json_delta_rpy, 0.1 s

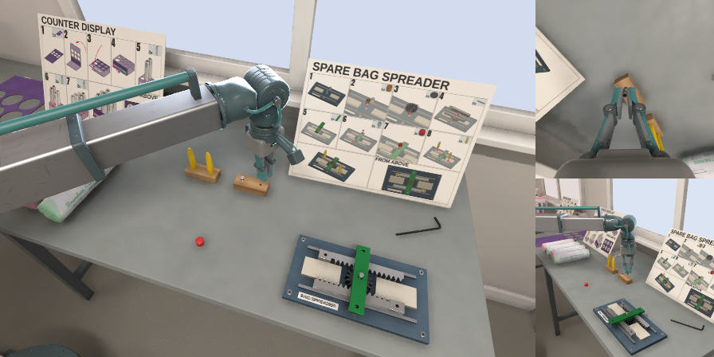R 650 -580 79, 0 0 -100, -88 47 0, 8. Base. Camera 178 -721 617, 64 18 -75, 29 -96 2

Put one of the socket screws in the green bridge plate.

{"arm": {"position": {"x": -8.9, "y": -19.1, "z": 4.2}, "rotation": {"roll": 0.0, "pitch": 0.0, "yaw": 3.5}, "grip": 0.00}}
